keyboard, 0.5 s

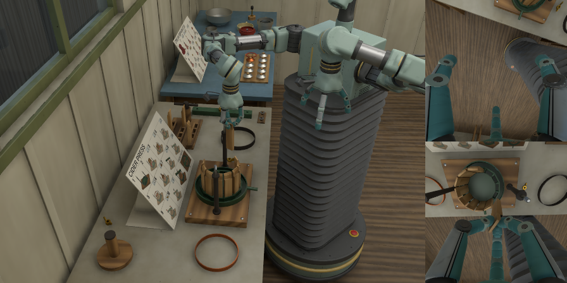R 46 894 1312, -1 100 1, 63 0 77, 2, tips 0 -12 146, 5 6 145, -5 6 144. L 334 715 1109, 0 100 0, -62 0 79, 142, tips 0 82 147, 71 -41 147, -71 -41 147. Base. Camera 1926, -1 60 80, 100 2 0

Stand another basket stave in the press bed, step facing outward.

R> d2 s1 z19
